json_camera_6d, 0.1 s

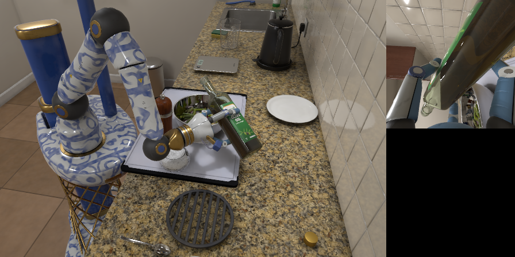R 114 -34 870, 85 -34 41, -23 47 85, 92, tips 0 -27 153, 51 43 146, -53 43 145. Camera 665, -1 -79 -62
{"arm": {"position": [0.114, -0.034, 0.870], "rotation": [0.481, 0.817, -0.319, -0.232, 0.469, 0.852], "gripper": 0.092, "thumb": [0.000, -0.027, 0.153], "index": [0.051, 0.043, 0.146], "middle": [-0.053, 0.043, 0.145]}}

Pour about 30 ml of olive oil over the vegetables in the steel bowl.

{"arm": {"position": [0.116, -0.033, 0.869], "rotation": [0.498, 0.772, -0.395, -0.192, 0.542, 0.818], "gripper": 0.077, "thumb": [0.000, 0.008, 0.137], "index": [0.043, 0.022, 0.147], "middle": [-0.043, 0.022, 0.147]}}
